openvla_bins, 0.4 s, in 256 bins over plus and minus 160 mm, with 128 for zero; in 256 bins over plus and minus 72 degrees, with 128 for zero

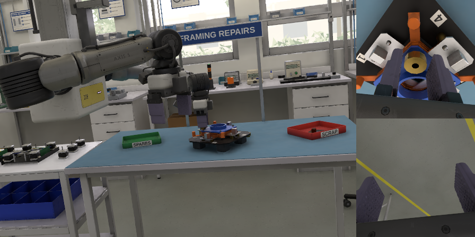R -16 -11 949, 12 98 18, 62 -21 75, 94. L 103 21 1571, 11 98 17, 18 -19 97, 34. Base. Camera 412, -12 -98 -18

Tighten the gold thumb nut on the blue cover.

128 128 128 128 128 128 255 128 129 128 118 46 114 92 128 128 128
